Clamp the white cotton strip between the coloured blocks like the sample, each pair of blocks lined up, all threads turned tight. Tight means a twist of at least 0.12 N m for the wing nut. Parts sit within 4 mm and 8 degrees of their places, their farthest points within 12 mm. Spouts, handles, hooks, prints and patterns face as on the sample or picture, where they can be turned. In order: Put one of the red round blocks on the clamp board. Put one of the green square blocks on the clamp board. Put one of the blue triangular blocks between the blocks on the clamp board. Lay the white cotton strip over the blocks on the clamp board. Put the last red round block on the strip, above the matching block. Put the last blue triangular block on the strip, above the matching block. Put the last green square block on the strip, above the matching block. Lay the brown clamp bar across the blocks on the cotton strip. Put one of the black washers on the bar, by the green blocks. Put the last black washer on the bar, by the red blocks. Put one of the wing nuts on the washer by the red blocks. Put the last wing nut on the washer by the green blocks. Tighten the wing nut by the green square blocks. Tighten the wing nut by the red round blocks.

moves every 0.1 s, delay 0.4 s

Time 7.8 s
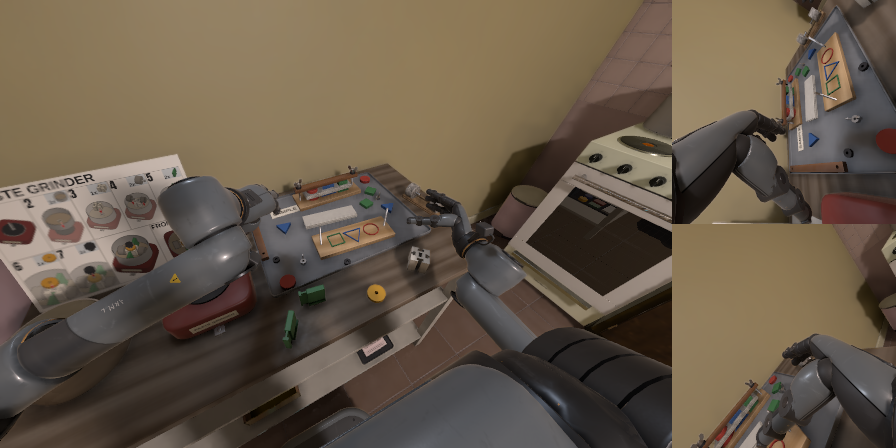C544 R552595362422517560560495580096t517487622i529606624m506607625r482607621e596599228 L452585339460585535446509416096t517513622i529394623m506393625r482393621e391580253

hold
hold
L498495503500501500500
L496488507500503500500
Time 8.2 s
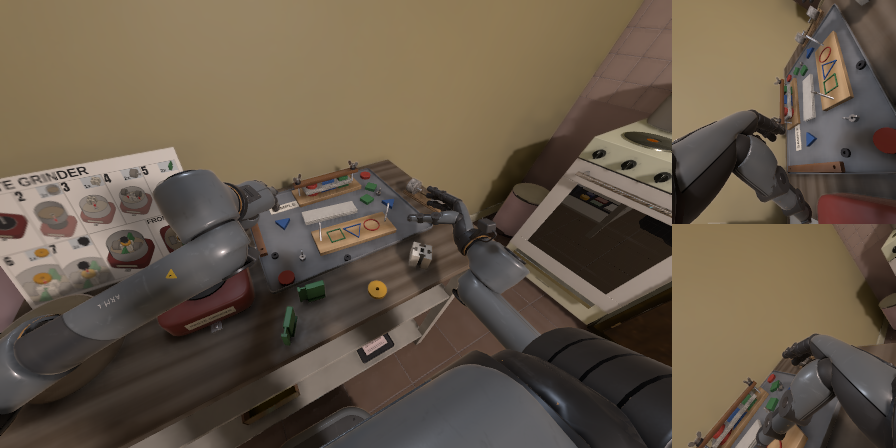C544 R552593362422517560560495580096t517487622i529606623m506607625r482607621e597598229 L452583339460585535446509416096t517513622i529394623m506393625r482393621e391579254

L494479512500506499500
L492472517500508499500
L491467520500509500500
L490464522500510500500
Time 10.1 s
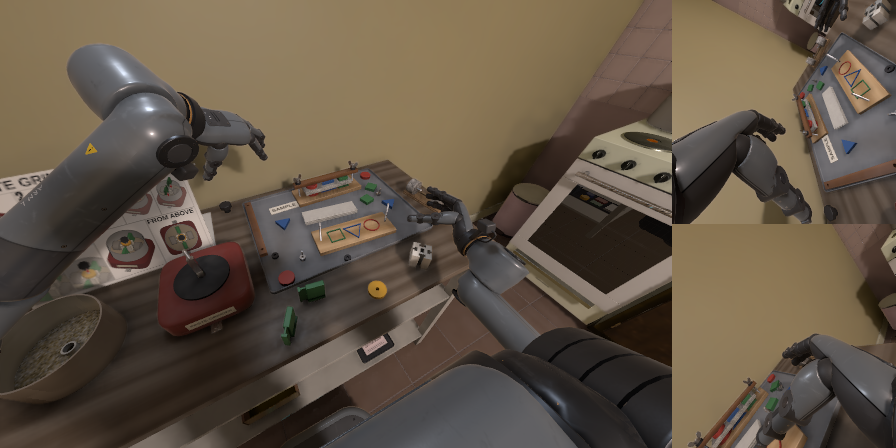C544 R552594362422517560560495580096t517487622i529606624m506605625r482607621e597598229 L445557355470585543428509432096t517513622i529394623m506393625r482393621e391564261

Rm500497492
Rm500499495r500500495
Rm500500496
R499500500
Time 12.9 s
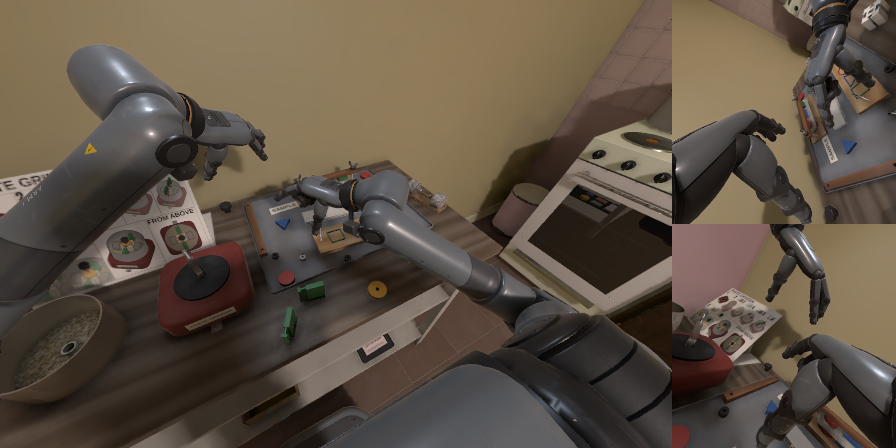C544 R472589347449585515426448543071t517487622i529605624m506544575r487540567e587599293 L445557355470585543427509432096t517513622i529394623m506393625r482393621e391564261

R496502480515477489500e493483517
R498502484513480490500
R499502486511483492500
R500501490508486494500
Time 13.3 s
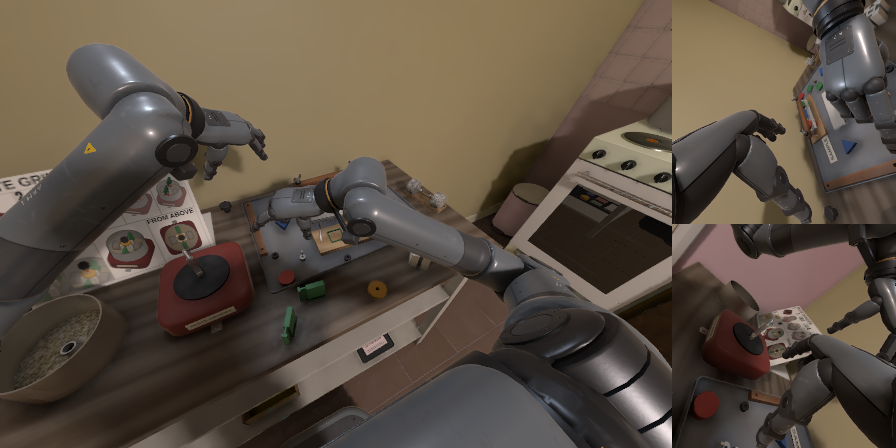C544 R466590335464590524407466490071t517487622i529605624m506544575r487540567e584591305 L445557355470585543427509432096t517513622i529394623m506393625r482393621e391564261

R500500493506490496500
R500501495504494498500
R500500497501497499500
hold
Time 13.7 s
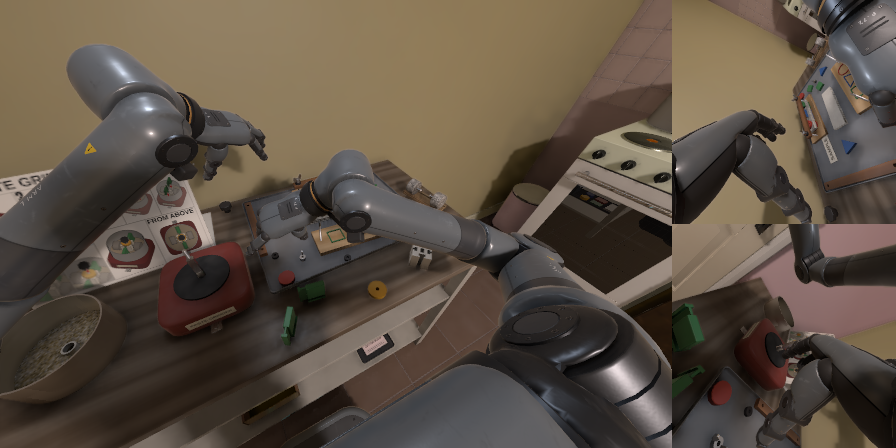C544 R465591328469589533411485456071t517487622i529605624m506544575r487540567e581584311 L445557355470585543427509432096t517513622i529394623m506393625r482393621e391564261

R500500501500500500500
hold
R500500500i500499501
R500503500t500506502i499489502
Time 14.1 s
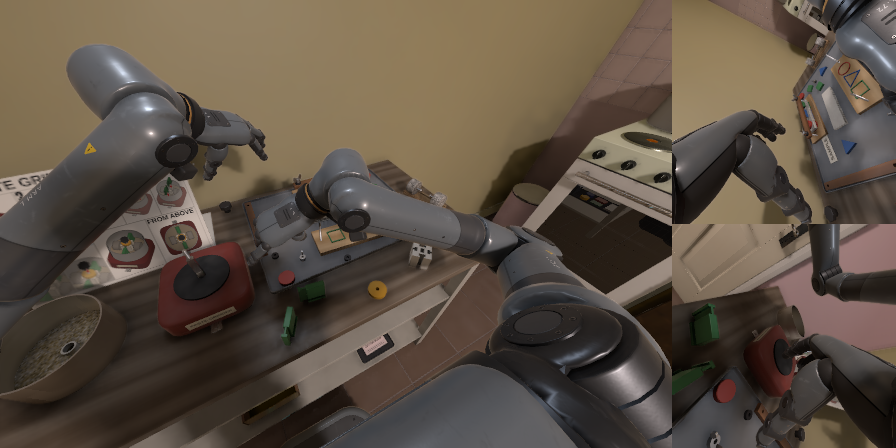C544 R465591325469588535416492446071t517487622i529605624m506544575r487540567e581582313 L445557355470585543427509432096t517513622i529394623m506393625r482393621e391564261

R500509499t500511502i498483502
R501517500t500512501i499487500
R501523500t500512500i499491499
R501527500t500510500i499490500
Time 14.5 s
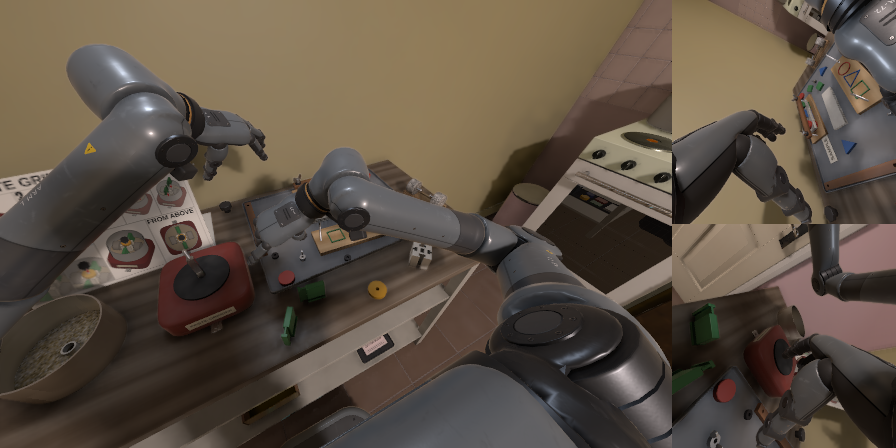C544 R465591326469588535416492446070t517487622i529604624m506544575r487540567e581582313 L445557355470585543427509432096t517513622i529394623m506393625r482393621e391564261

R501528500t500512500i500495500
R501528500t500505500i500495500
R501526500t500503500
R500521500t500502500
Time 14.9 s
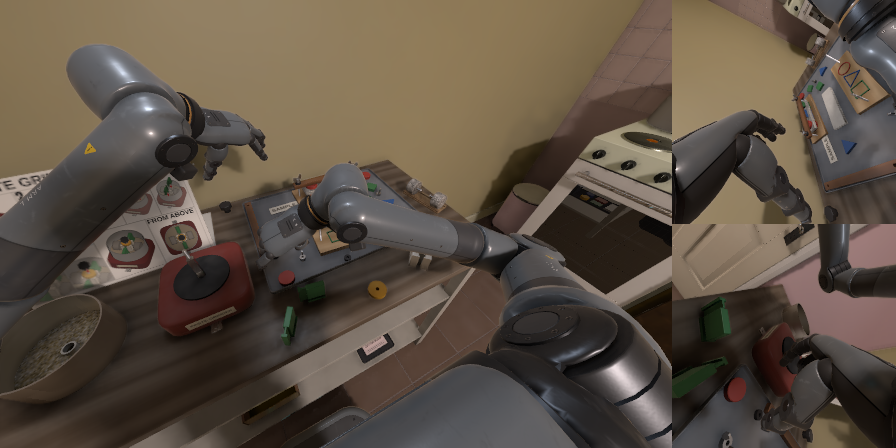C544 R465600326469588535416492446047t517502624i527587625m506544575r487540567e582585311 L445557355470585543427509432096t517513622i529394623m506393625r482393621e391564261

R500515500
R501508500t500503500
R500503500i500495500r500500499
Rt500511499i499487498m500500497r500500497
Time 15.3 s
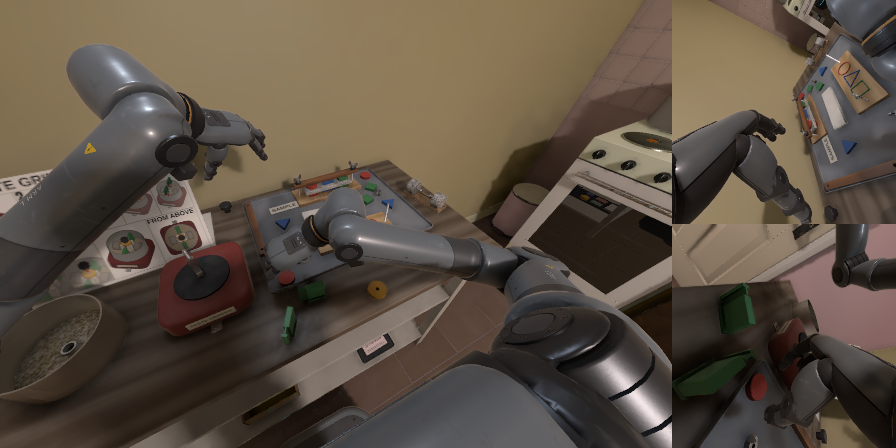C544 R465612326469588535416492446036t517510624i527581625m506544575r487540567e584588307 L445557355470585543427509432096t517513622i529394623m506393625r482393621e391564261

Rt500502500i500497500m500500499r500500499
Rt500498500i501505501m500500501r500500501
R500502499i501508501
R500507499
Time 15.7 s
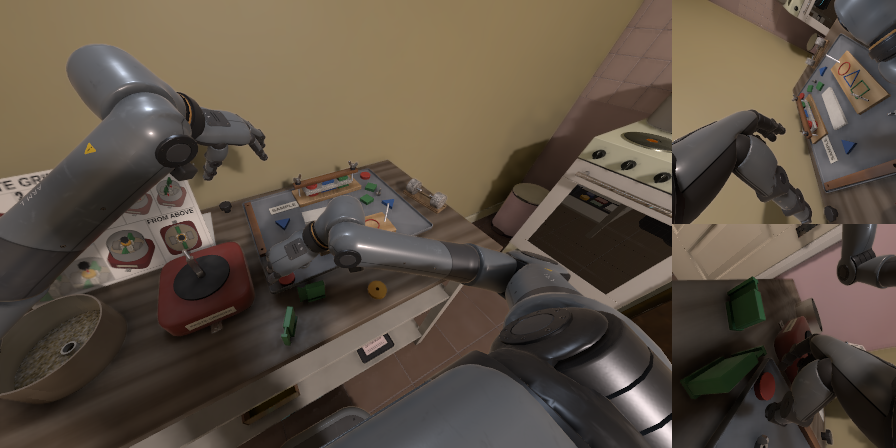C544 R465615326469588535416492446031t517513624i526577625m506544575r487540567e584590305 L445557355470585543427509432096t517513622i529394623m506393625r482393621e391564261

R500510500
R500510500
R500508499
R500505499
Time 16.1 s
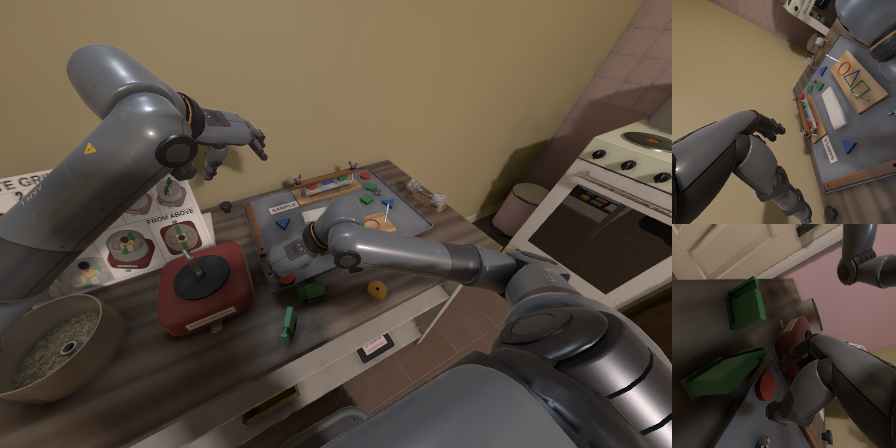C544 R465616326469588535416492446032t517513624i526579625m506544575r487540567e584590305 L445557355470585543427509432096t517513622i529394623m506393625r482393621e391564261

hold
hold
Rt500502500i500499500
Rt500506500i500495500
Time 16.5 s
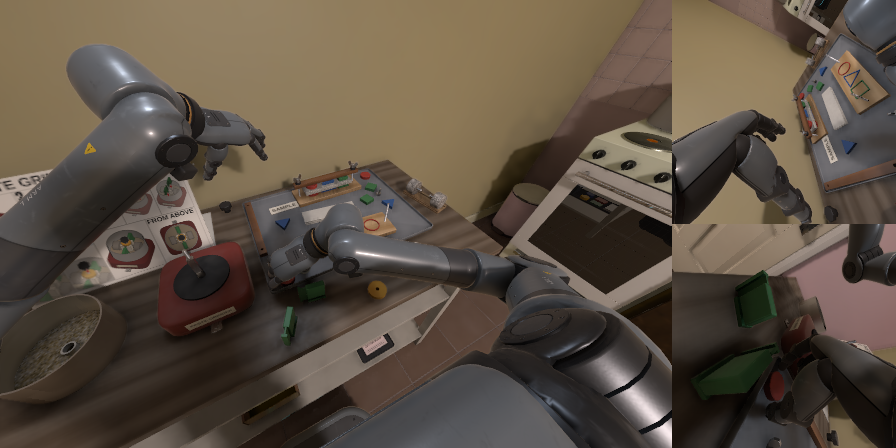C544 R465619325469588535416492446032t517513624i527580625m506544575r487540567e585591304 L445557355470585543427509432096t517513622i529394623m506393625r482393621e391564261

R500500501
Rt500505500i500495500
Rt500504500i500495500
Rt500504500i500495500
Rt500504500i500495500
Rt500502499i500498499
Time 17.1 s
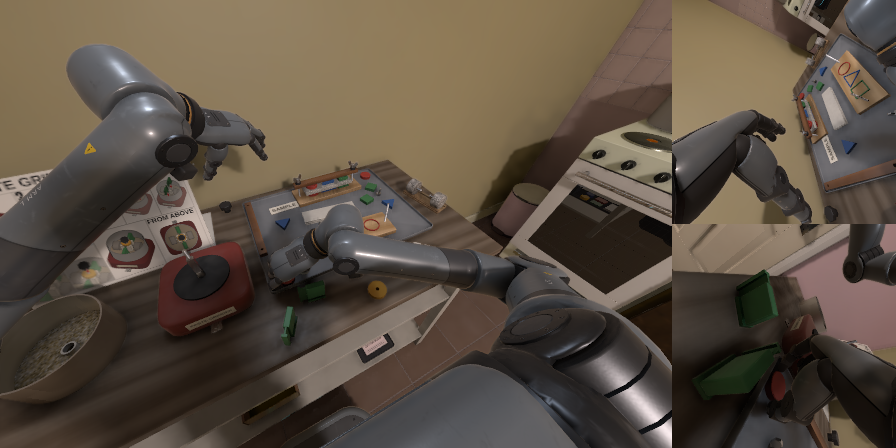C544 R465620326469588535416492446026t517517624i526576625m506544575r487540567e585591304 L445557355470585543427509432096t517513622i529394623m506393625r482393621e391564261

Rt500505499i499494499m500500497r500500497
R500495500
R501487500t501506499m500500497r500500497
R507481505500504500500t501507499i499494499m500500497r500500497
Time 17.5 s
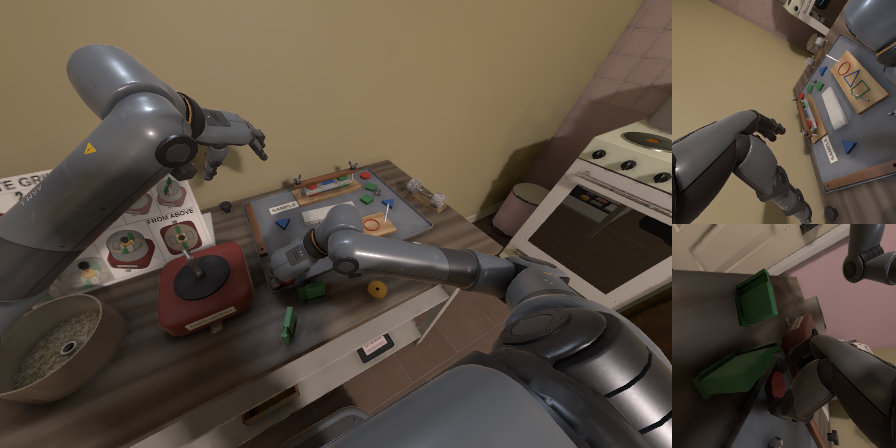C544 R465620326469588535416492446021t517520624i526572625m506544575r487540567e585591304 L445557355470585543427509432096t517513622i529394623m506393625r482393621e391564261

R517479513500509500500m500500497r500500497
R526482520500514500500m500500497r500500497
R531487524500516500500
R533492526500517500500m500500497r500501498
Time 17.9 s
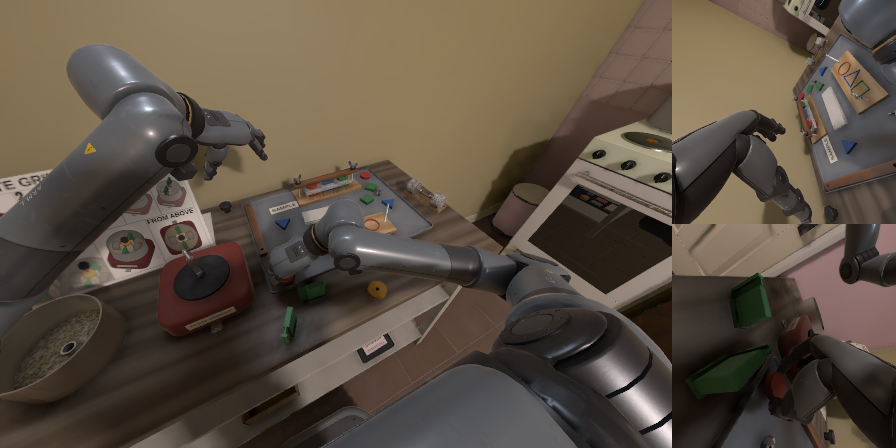C544 R466616326469588535416492447020t516521623i526571625m506544572r487540564e585590305 L445557355470585543427509432096t517513622i529394623m506393625r482393621e391564261

R534494526500518500500e520493481
R533496526501518500500e517496481
R533497526500518499500e514497483
R534498526500519499500
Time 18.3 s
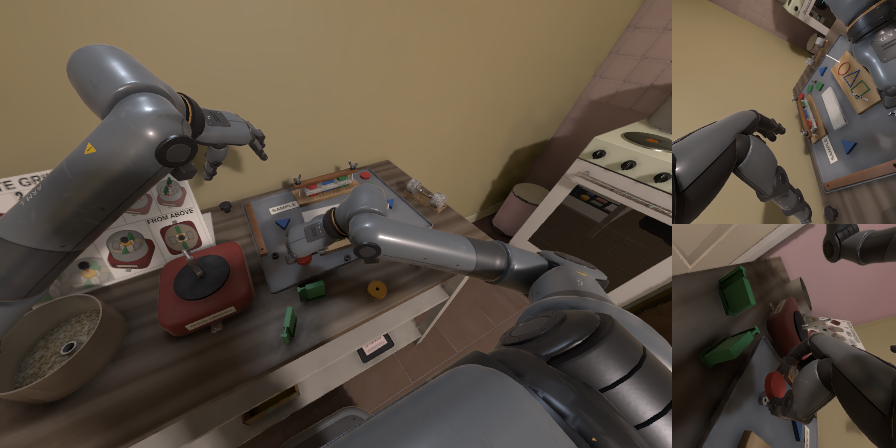C544 R478609336477588541406492466020t516521623i526571625m506544569r487540560e592585301 L445557355471585543427509432096t517513622i529394623m506393625r482393621e391564261

R533499526500518500500
R533501526500518500500
R533502527500518499500
R533503527501518499500
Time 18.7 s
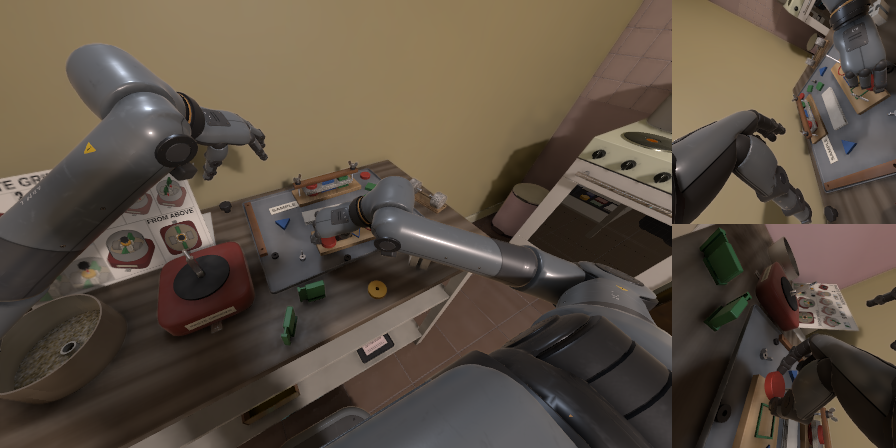C544 R493607348489588545401492493020t516521623i526571625m506544566r487541559e600583293 L445557355471585543427509432096t517513622i529394623m506393625r482393621e391565261

R533504526501518500500
R531506524500517500500
R527507522500515499500
R519510515500511499500
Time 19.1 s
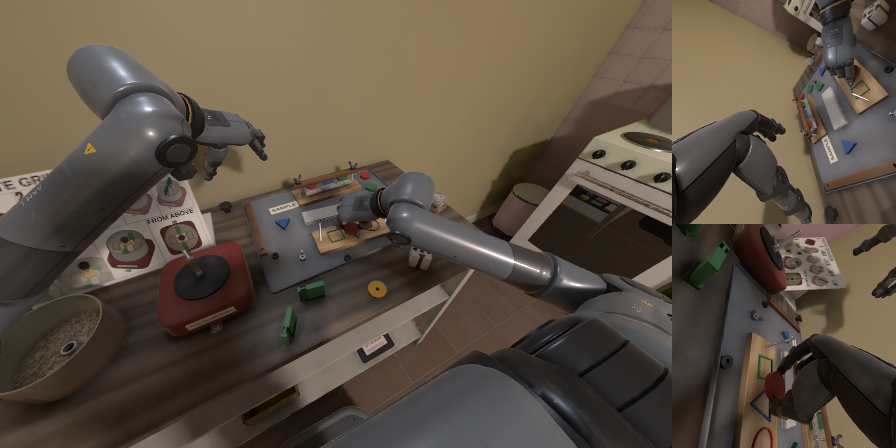C544 R508608360502589546402492520020t516521623i526571625m506544566r487541559e604582287 L445557355470585543427509432096t517513622i529394623m506393625r482393621e391564261

R509512507
R503510502501501500500
hold
hold
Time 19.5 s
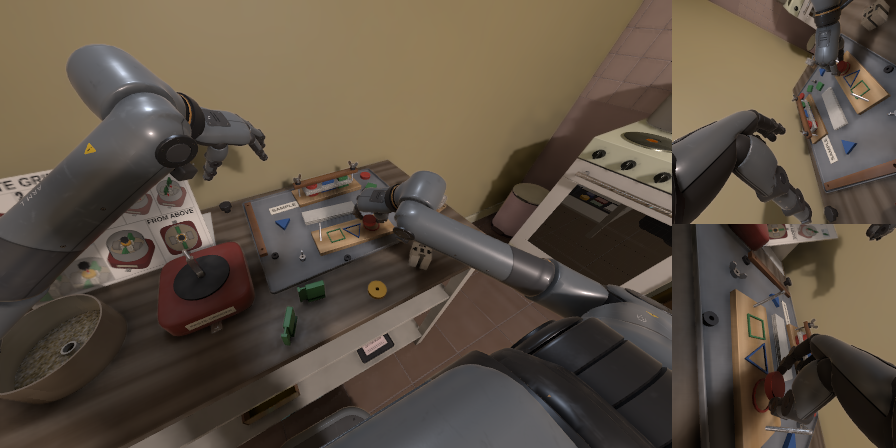C544 R521611370513589544410492543020t516521623i526571625m506544566r487541559e604585284 L445557355470585543427509432096t517513622i529394623m506393625r482393621e391564261

hold
hold
R500501500500501501500
R500501500500501502500t502506499r500501499
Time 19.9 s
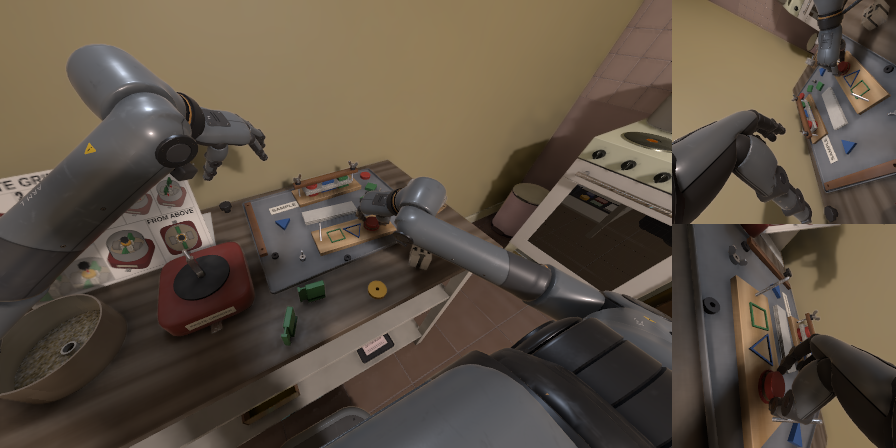C544 R523614371514588545411492545020t516521623i526571625m506544566r487541559e604587282 L445557355470585543427509432096t517513622i529394623m506393625r482393621e391564261

R500502500500500502500
R500503500
R500503500
R500502500
hold
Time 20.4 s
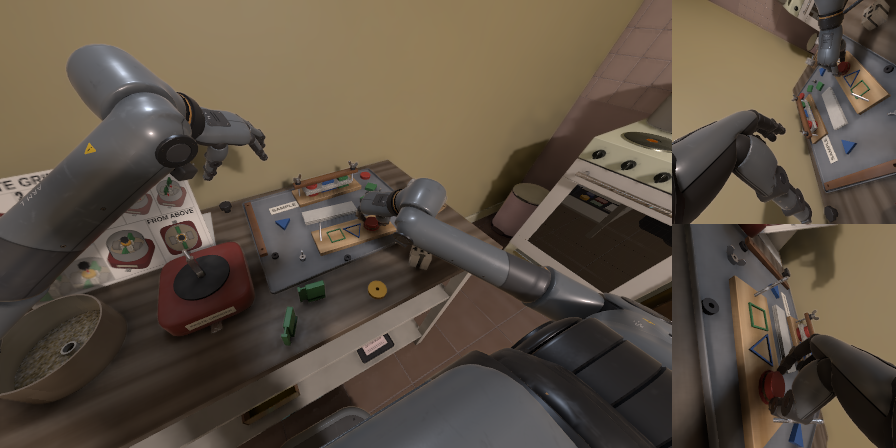C544 R523614371513589545412490546020t517521623i526571625m506544566r487542559e604587281 L445557355470585543427509432096t517513622i529394623m506393625r482393621e391564261

hold
hold
Rt501503500i500497499
Rt499500500i500499500
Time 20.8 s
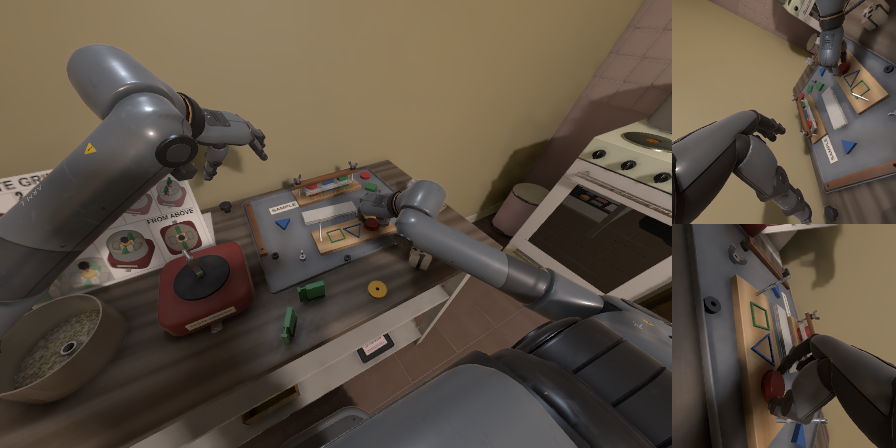C544 R523616371513589545411490545020t517521623i526571625m506544566r487542558e604588281 L445557355470585543427509432096t517513622i529394623m506393625r482393621e391564261

Rt500499500i500501500
Rt500499500i500502500
Rt500498500i500502500
Rt500497500i500503500
Rt500496500i500505500m500500503r500499503
Rm500500506r500499505
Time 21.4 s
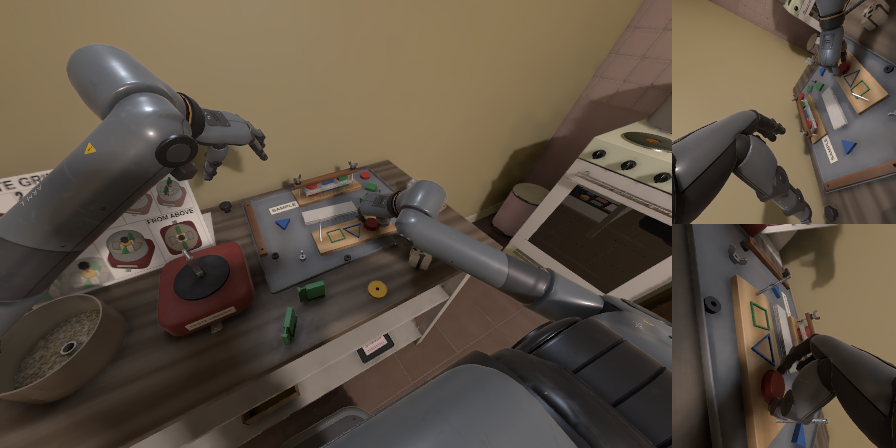C544 R523616371513589545412490545022t517519623i526572625m506544566r487542558e604588281 L445557355470585543427509432096t517513622i529394623m506393625r482393621e391564261

Ri500502500m500500506r500499506
Rm500500505r500499505
R500496500
R500489500
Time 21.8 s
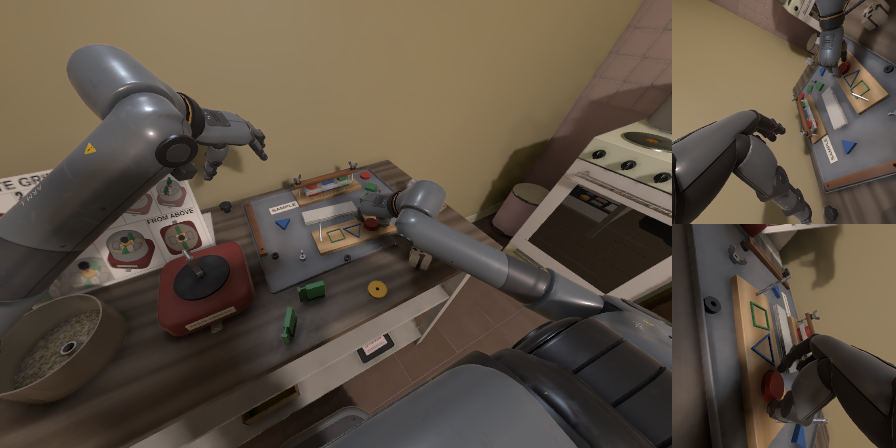C544 R523616371513589545412490545027t517516623i526576625m506544568r487541560e604588281 L445557355470585543427509432096t517513622i529394623m506393625r482393621e391564261

R499479500m500500501r500500501
R499468500499500500500
R500464506497503501500
R501468517493507502500
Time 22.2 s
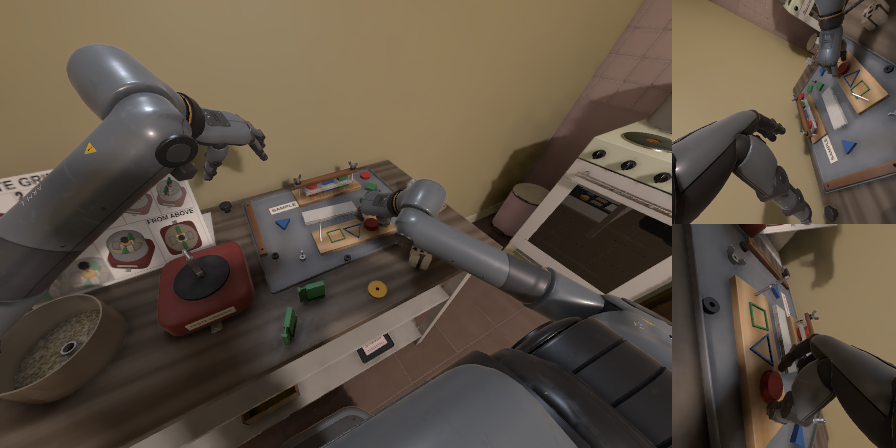C544 R523614371513589544412490545029t517515623i526577625m506544574r487540566e604588281 L445557355470585543427509432096t517513622i529394623m506393625r482393621e391564261

R500478526490510504500
R500490529488511505500
R501500529488511506500
R502505529489511506500
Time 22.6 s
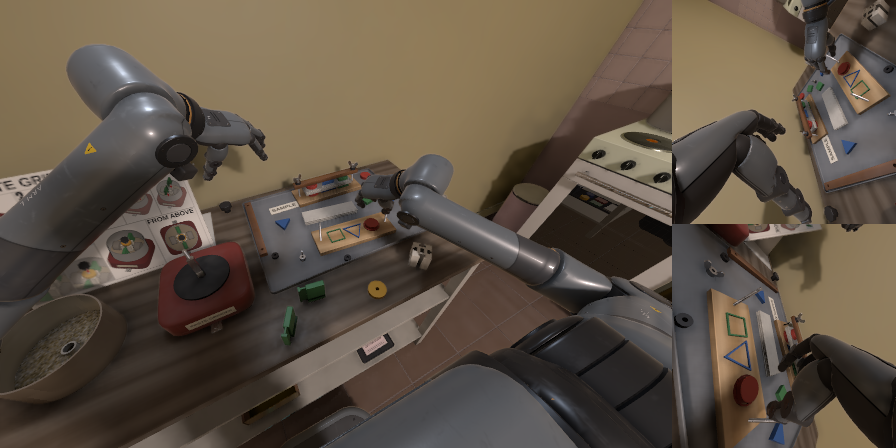C544 R523601373513590541413490549029t517515623i526577625m506544575r487540566e604583286 L445557355470585543427509432096t517513622i529394623m506393625r482393621e391564261

R502510529490512506500
R501513529490512507500
R501516529490512508500
R502518528491512508500
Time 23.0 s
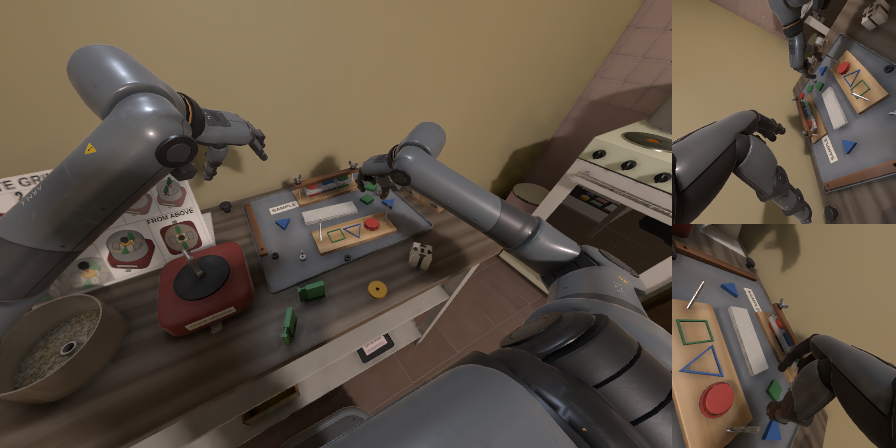C544 R523598385511597522423495564029t517515623i526577625m506544575r487540567e598579299 L445557355470585543427509432096t517513622i529394623m506393625r482393621e391564261

R502520526492511508500
R502522523493509507500
R501521516495506505500
R501516508
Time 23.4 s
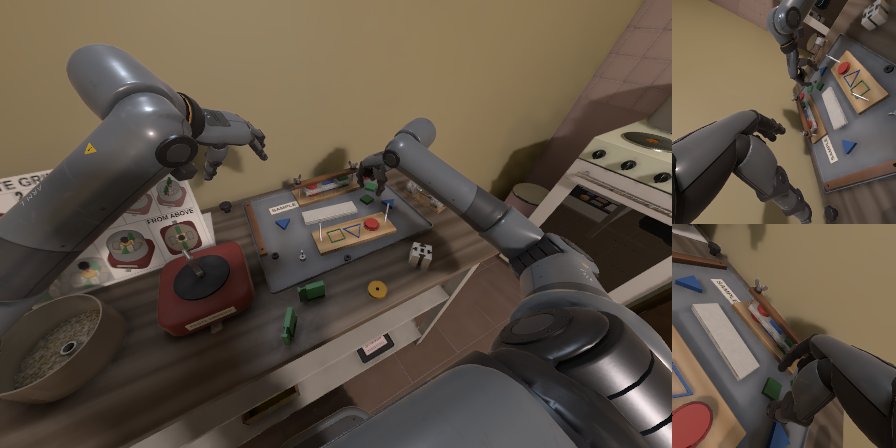C544 R523604397503600504437499577029t517515623i526577625m506544575r487540567e590581307 L445557355470585543427509432096t517513622i529394623m506393625r482393621e391564261

R501511502500501501500
R500504499501501500500
R500501499
hold
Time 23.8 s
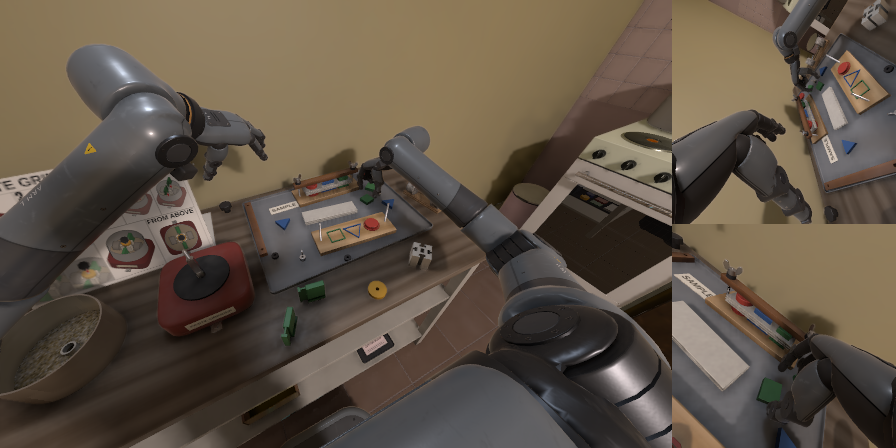C544 R523613406494600494446502584029t517515623i526577625m506544575r487540567e582583311 L445557355470585543427509432096t517513622i529394623m506393625r482393621e391564261

hold
R500504500
R500508500
R500510500
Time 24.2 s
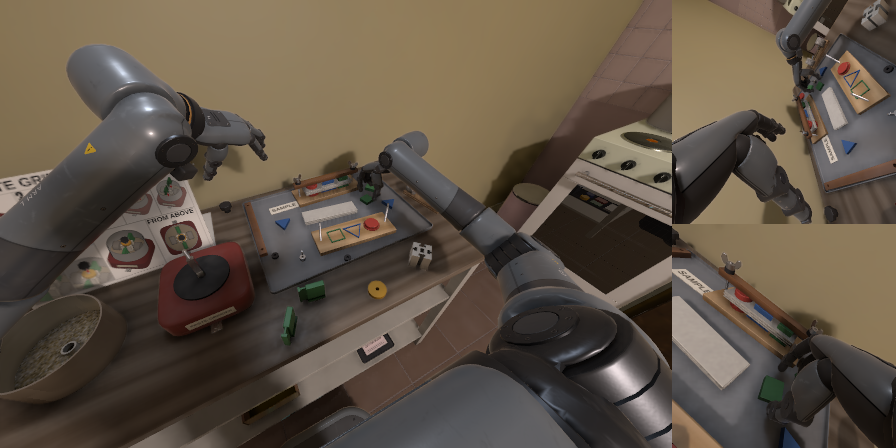C544 R523615406494600495447501585029t517515623i526577625m506544575r487540567e582585311 L445557355470585543427509432096t517513622i529394623m506393625r482393621e391564261

R500509500
R500506500
R500503500
hold
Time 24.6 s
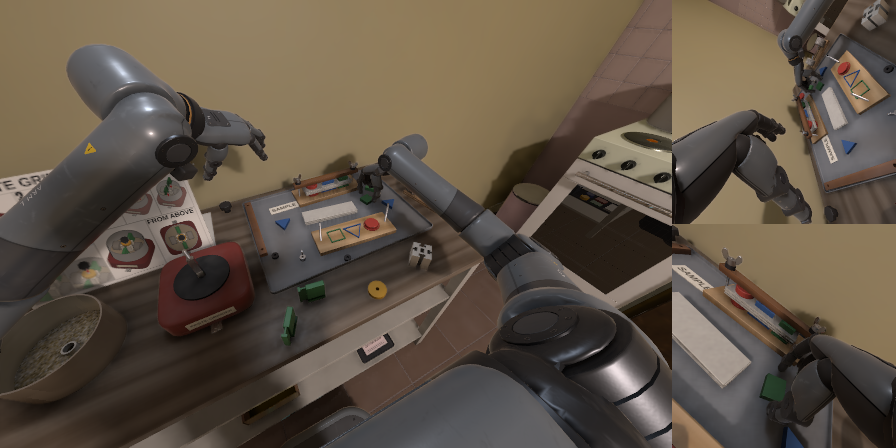C544 R523618406494600495447501585029t517515623i526577625m506544575r487540567e582585311 L445557355470585543427509432096t517513622i529394623m506393625r482393621e391564261

hold
hold
Rt500505500i500494500
hold
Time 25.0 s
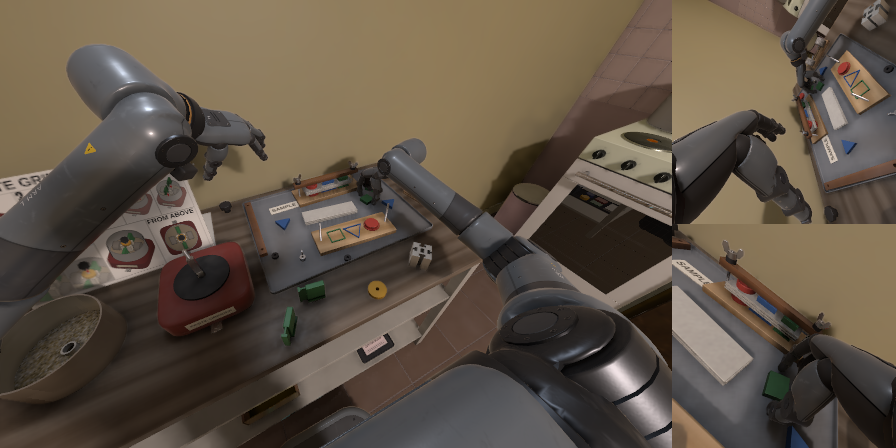C544 R523620406494600495447501585029t517515623i526577625m506544575r487540567e581586310 L445557355470585543427509432096t517513622i529394623m506393625r482393621e391564261

Rt500505500i500494500
Rt500504500i499494500
Rt500504500i500494500
Rt500501500i500496500
Rt501503500i500496499m500500499
Rt501506499i500494498m500500497r500500497
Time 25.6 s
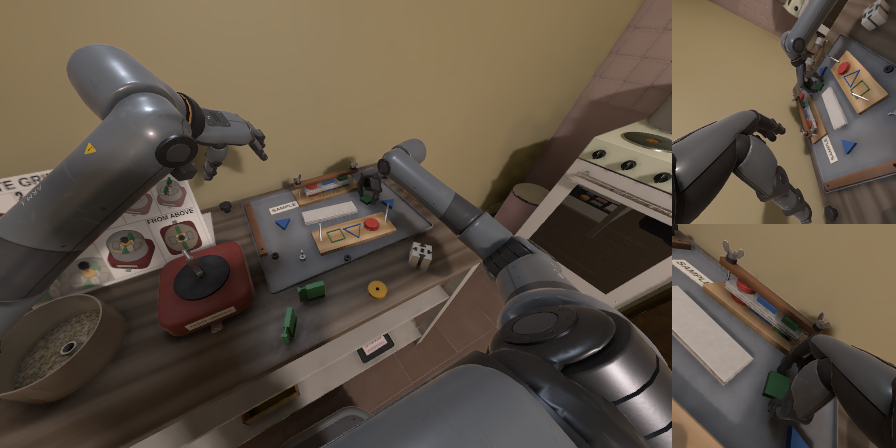C544 R523620406494600495447501585022t517519624i526572625m506544575r487540567e581586310 L445557355470585543427509432096t517513622i529394623m506393625r482393621e391564261

R500497499
R499490497500501500500t500508499i499493499m500500497r500500497
R494485489500503500500m500500497r500500497
R486484476500505500500m500500497r500500497
